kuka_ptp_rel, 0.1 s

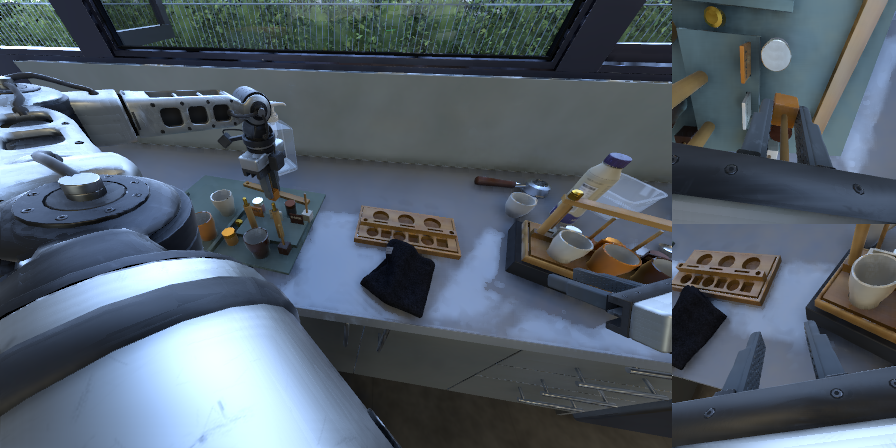R joints 101 46 -118 108 -86 13 -4, 502 -53 124, 40 71 -58, 87 -49 0, 41. L joints 77 102 -85 103 -90 82 117, 297 534 81, 1 1 -100, 90 43 1, 23. Torso joints 415. Base. Head 48 45. Camera 95 60 440, 48 52 -71, 74 -67 0

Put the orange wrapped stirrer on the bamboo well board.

R: PTP_REL {A1 0.02, A2 -0.02, A3 -0.01, A4 0.00, A5 -0.04, A6 0.00, A7 0.05}
L: PTP_REL {A1 0.80, A2 -0.85, A3 2.58, A4 0.80, A5 0.46, A6 3.20, A7 -1.63}
L: GRIP(11.4)
